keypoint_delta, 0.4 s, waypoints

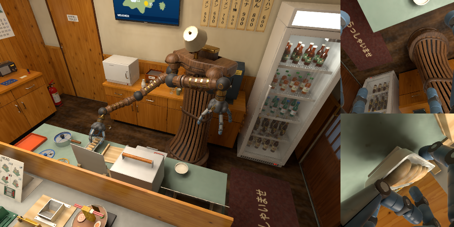R -668 1248 1215, -21 73 -65, -22 -69 -69, 0, tips 0 36 119, 63 -1 181, 0 48 179, -40 -1 187. L 329 776 964, 0 100 1, -99 0 -12, 195, tips 0 110 179, 110 0 179, 0 -110 179, -110 0 179. Base. Camera 1319, 2 60 80, 100 -3 0

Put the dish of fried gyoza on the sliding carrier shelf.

R505497501500499497500498497t500500501i491502499m500501500r510503497 L500500500500500500500501500 B500500500
